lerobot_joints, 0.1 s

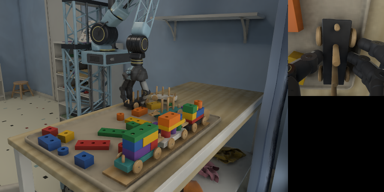R joints -10 40 -41 136 66 27 97, 454 -187 45, -1 1 -100, -100 6 1, 43, tips 0 -36 176, 30 48 178, 0 30 179, -30 48 178. Torso joints 485. Base. Camera 1096 -1063 357, -54 80 -26, 82 57 2
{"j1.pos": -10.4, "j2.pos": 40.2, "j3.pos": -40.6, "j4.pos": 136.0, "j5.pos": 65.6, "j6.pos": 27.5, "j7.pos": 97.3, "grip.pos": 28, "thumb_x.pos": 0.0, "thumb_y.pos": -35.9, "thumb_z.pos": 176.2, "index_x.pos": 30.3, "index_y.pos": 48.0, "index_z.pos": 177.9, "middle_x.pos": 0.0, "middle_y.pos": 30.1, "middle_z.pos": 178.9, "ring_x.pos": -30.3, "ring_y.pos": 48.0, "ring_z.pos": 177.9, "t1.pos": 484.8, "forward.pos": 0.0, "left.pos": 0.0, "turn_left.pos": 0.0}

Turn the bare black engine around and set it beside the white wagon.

{"j1.pos": -10.5, "j2.pos": 40.1, "j3.pos": -40.7, "j4.pos": 136.0, "j5.pos": 65.5, "j6.pos": 27.5, "j7.pos": 97.4, "grip.pos": 28, "thumb_x.pos": 0.0, "thumb_y.pos": -36.9, "thumb_z.pos": 176.2, "index_x.pos": 30.3, "index_y.pos": 48.5, "index_z.pos": 177.9, "middle_x.pos": 0.0, "middle_y.pos": 30.2, "middle_z.pos": 179.0, "ring_x.pos": -30.3, "ring_y.pos": 48.5, "ring_z.pos": 177.8, "t1.pos": 484.8, "forward.pos": 0.2, "left.pos": 0.0, "turn_left.pos": 0.0}
